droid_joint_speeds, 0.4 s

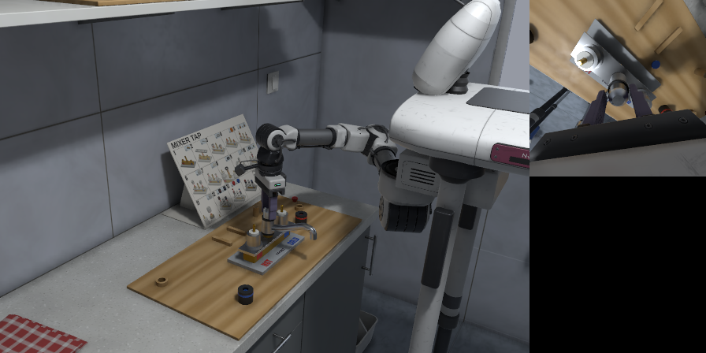R joints 62 96 -76 125 -76 98 9, 621 6 140, -1 0 -100, 82 -57 -1, 41. Torso joints 596. Base. Camera -73 1123 801, 50 -78 -39, -84 -55 3

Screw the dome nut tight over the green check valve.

[0.01, 0.04, -0.03, 0.00, 0.02, -0.04, -2.10, 0.63, 0.001, 0.000, 0.000, 0.000]
